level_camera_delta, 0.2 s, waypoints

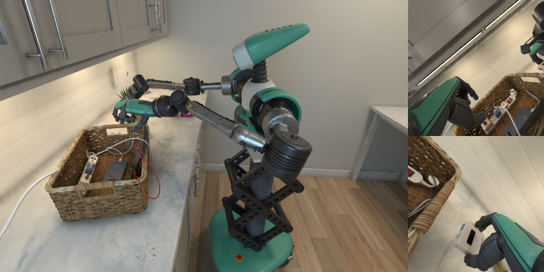R -384 464 1040, 0 98 20, -100 0 4, 54, tips 15 11 125, 23 80 125, 6 80 125, -10 43 56, -22 42 51. L -255 330 702, -56 82 11, 80 57 -16, 17, tips 15 -24 125, 15 -69 125, 6 -44 74, -10 -40 66, -22 -39 59. Base. Camera 1494, 0 47 88, 100 -1 0

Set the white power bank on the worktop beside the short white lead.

R498498477500499500485t502532493i499481497m500484496r500499500l501499500 L501499500498501500501t500500500i500500500m500500500r500500500l500500500 B499497486
